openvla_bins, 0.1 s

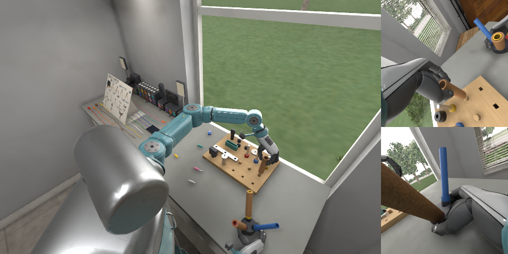R 254 434 772, 8 -33 94, 100 -1 -9, 60, tips 15 9 124, 24 85 126, 7 84 125. L 359 160 852, 6 76 65, -72 -43 55, 20, tips 15 -28 124, 24 -62 126, 6 -64 125. Base. Camera 863, -6 -76 -65

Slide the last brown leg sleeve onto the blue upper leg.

128 128 128 128 128 128 119 128 128 128 128 128 128 128 128 128 128 133 116 132 122 125 14 128 128 128 128 128 128 128 128 128 128 128 128
